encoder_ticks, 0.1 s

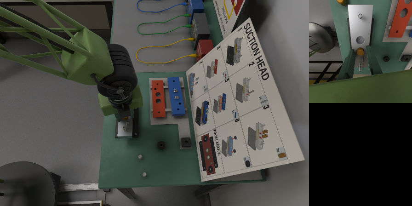R joints -1 27 116 1 37 91, 730 18 70, 0 1 -100, 100 0 0, 30. Torso joints 537. Base. Camera 726 -272 674, 16 45 -88, 95 -30 2
2032,2357,3364,2055,2474,3084,30,537,0,0,2048

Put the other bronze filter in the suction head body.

2032,2353,3362,2054,2479,3084,30,537,0,0,2048
